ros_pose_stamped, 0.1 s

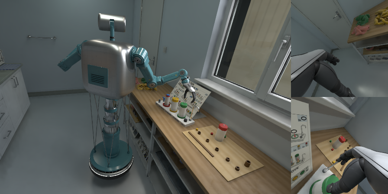R 194 -648 206, 0 0 -100, -58 -82 0, 71, tips 15 4 124, 24 90 126, 7 90 126. L 329 482 281, 0 0 -100, -100 0 0, 96, tips 15 12 123, 21 -106 124, 4 -106 125. Base. Camera -1023 -697 741, 85 31 -43, 38 -92 8
right_pose: {position: {x: 0.1935, y: -0.6482, z: 0.2064}, orientation: {x: -0.953, y: 0.303, z: -0.002, w: 0.000}}
right_gripper: {position: 0.0711}
right_thumb: {thumb_x: 0.0147, thumb_y: 0.0038, thumb_z: 0.1242}
right_index: {index_x: 0.0238, index_y: 0.0895, index_z: 0.1257}
right_middle: {middle_x: 0.0066, middle_y: 0.0901, middle_z: 0.1256}
left_pose: {position: {x: 0.3289, y: 0.4822, z: 0.2812}, orientation: {x: 0.707, y: -0.707, z: 0.000, w: 0.000}}
left_gripper: {position: 0.0960}
left_thumb: {thumb_x: 0.0151, thumb_y: 0.0120, thumb_z: 0.1231}
left_index: {index_x: 0.0212, index_y: -0.1056, index_z: 0.1242}
left_middle: {middle_x: 0.0041, middle_y: -0.1062, middle_z: 0.1253}
base: {forward: 0.0000, left: 0.0000, turn_left: 0.000}

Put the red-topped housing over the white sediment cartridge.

right_pose: {position: {x: 0.1981, y: -0.6605, z: 0.2211}, orientation: {x: -0.972, y: 0.234, z: -0.002, w: 0.000}}
right_gripper: {position: 0.0714}
right_thumb: {thumb_x: 0.0141, thumb_y: 0.0038, thumb_z: 0.1242}
right_middle: {middle_x: 0.0064, middle_y: 0.0904, middle_z: 0.1256}
left_pose: {position: {x: 0.3290, y: 0.4823, z: 0.2815}, orientation: {x: 0.707, y: -0.707, z: 0.000, w: 0.000}}
